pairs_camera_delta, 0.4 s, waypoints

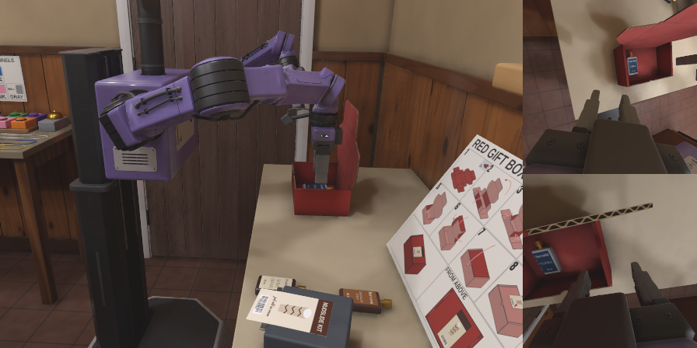R 146 -3 1019, -1 94 34, -6 34 -94, 68. L 120 -224 1326, 23 97 -10, -35 -1 -94, 34. Base. Camera 1245, 2 -94 -34

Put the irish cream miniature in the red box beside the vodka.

R: position x=-42 y=+54 z=-155 rotation rx=-0.2 ry=+1.6 rz=+1.1 | L: position x=+0 y=+0 z=+0 rotation rx=+0.1 ry=+0.0 rz=+0.0 | base forward=+0 left=+0 turn_left=+0.0
